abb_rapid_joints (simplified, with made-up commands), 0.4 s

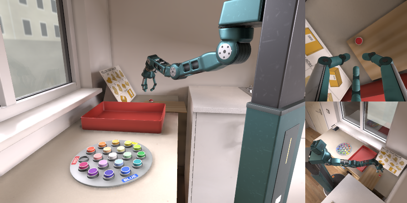R joints 1 65 43 -11 -59 -166, 770 -39 937, 16 -4 -99, -96 23 -17, 37, tips 0 -26 152, 23 13 152, -23 13 152. Torso joints 584. Base. Camera -394 735 1239, 79 -55 -27, -58 -82 -1
MoveAbsJ [1.3,64.9,42.9,-11.0,-59.2,-166.4], v10, fine, tool0;
g_MoveTo 36.5;
Set_thumb [0.0,-26.5,152.0];
Set_index [23.3,13.5,152.4];
Set_middle [-22.8,13.2,152.5];
Set_torso [584.0];
Set_base [0.0,0.0,0.0];

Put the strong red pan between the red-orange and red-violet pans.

MoveAbsJ [4.3,65.7,39.3,-11.3,-52.5,-166.4], v150, fine, tool0;
Set_thumb [0.0,-25.8,152.2];
Set_index [23.7,13.5,152.5];
Set_middle [-22.5,13.3,152.2];
Set_base [0.1,0.0,0.0];
